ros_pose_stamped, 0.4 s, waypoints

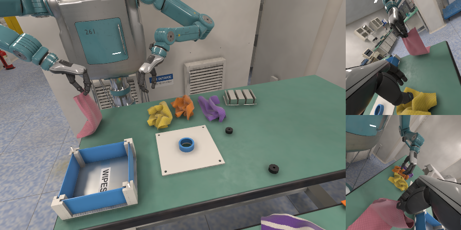R 380 -72 178, 0 9 -100, 3 100 9, 0, tips 14 39 124, 18 50 125, 3 47 125. L 344 175 133, 6 -6 -100, -65 75 -8, 32, tips 15 -23 124, 21 -70 125, 4 -70 125. Base. Camera 1102 175 503, -81 10 -57, 18 98 -8
right_pose: {position: {x: 0.3802, y: -0.0718, z: 0.1779}, orientation: {x: 0.013, y: 0.999, z: 0.047, w: 0.002}}
right_gripper: {position: 0.0000}
right_thumb: {thumb_x: 0.0137, thumb_y: 0.0385, thumb_z: 0.1243}
right_index: {index_x: 0.0176, index_y: 0.0504, index_z: 0.1254}
right_middle: {middle_x: 0.0034, middle_y: 0.0465, middle_z: 0.1254}
left_pose: {position: {x: 0.3443, y: 0.1747, z: 0.1325}, orientation: {x: -0.348, y: 0.936, z: -0.038, w: 0.019}}
left_gripper: {position: 0.0317}
left_thumb: {thumb_x: 0.0151, thumb_y: -0.0234, thumb_z: 0.1243}
left_index: {index_x: 0.0212, index_y: -0.0703, index_z: 0.1254}
left_middle: {middle_x: 0.0040, middle_y: -0.0700, middle_z: 0.1251}
base: {forward: 0.0000, left: 0.0000, turn_left: 0.000}

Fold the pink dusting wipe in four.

right_pose: {position: {x: 0.3807, y: -0.0993, z: 0.1921}, orientation: {x: 0.014, y: 0.999, z: 0.030, w: 0.002}}
right_gripper: {position: 0.0004}
right_thumb: {thumb_x: 0.0173, thumb_y: 0.0568, thumb_z: 0.1177}
right_index: {index_x: 0.0191, index_y: 0.0353, index_z: 0.1199}
right_middle: {middle_x: 0.0043, middle_y: 0.0412, middle_z: 0.1225}
left_gripper: {position: 0.0315}
left_thumb: {thumb_x: 0.0151, thumb_y: -0.0233, thumb_z: 0.1244}
left_middle: {middle_x: 0.0039, middle_y: -0.0699, middle_z: 0.1250}
